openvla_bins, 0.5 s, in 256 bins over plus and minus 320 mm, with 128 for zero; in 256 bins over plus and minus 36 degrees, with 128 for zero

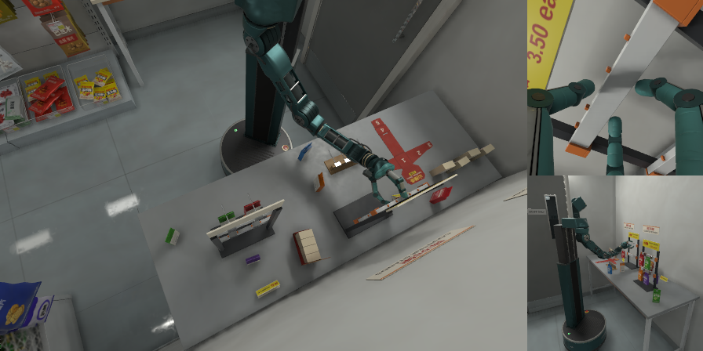R 483 79 992, 45 84 -30, -6 36 93, 55, tips 0 -36 152, 31 18 152, -31 18 152. Base. Camera 1226, 7 -35 -94

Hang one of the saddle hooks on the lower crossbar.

124 120 130 128 128 128 98 128 128 128 128 128 128 128 128 128 128 128 128
